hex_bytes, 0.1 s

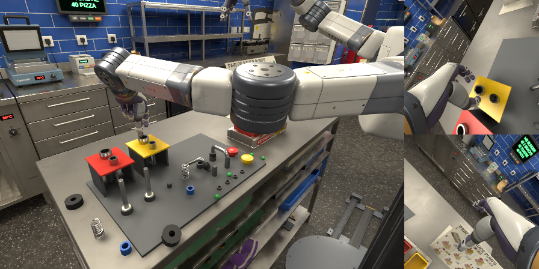R 136 -23 988, 0 100 0, -86 0 51, 96, tips 15 -12 123, 21 106 124, 4 106 125, -13 107 122, -28 104 102. L -185 280 600, 0 100 0, 11 0 -99, 47, tips 15 -16 124, 23 -78 125, 6 -78 125, -10 -40 66, -22 -39 60. Base. Camera 421, 0 45 89, 100 0 0

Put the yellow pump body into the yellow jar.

8008008008008008000008008008008008008008008008008008008008008008008007FC875800800800824800800800800800800800800800800800800800800800800800800
